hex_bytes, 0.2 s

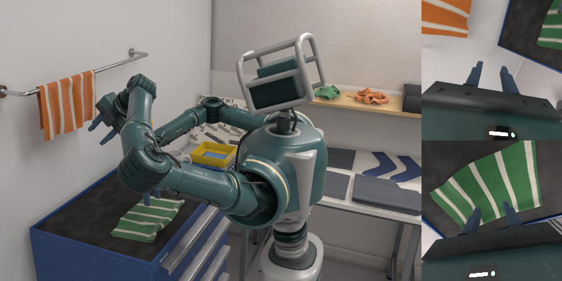R -186 743 1295, 1 100 0, 48 0 88, 49. L -306 438 1119, -65 72 26, 66 70 -27, 40. Base. Camera 973, 1 37 93, 100 -2 0

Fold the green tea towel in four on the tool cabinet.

8227BE81C7FD7FC6F58DD7DE7077818C88017FEA33800800800
